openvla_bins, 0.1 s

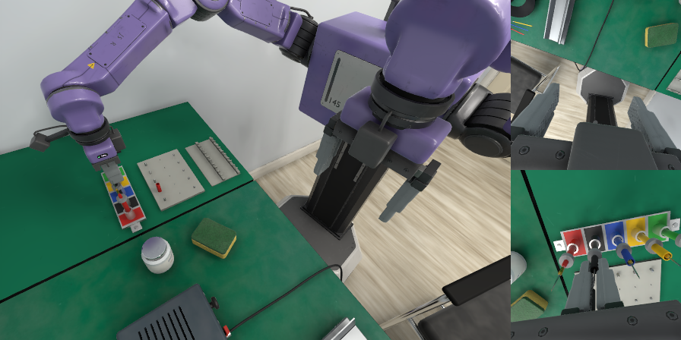R -332 13 597, -7 66 74, -57 -64 52, 10. L 135 21 345, -7 67 74, -70 -57 44, 94. Base. Camera 600, 7 -67 -74

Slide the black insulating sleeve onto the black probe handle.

128 128 128 128 128 128 23 128 128 128 128 128 128 255 128 128 128
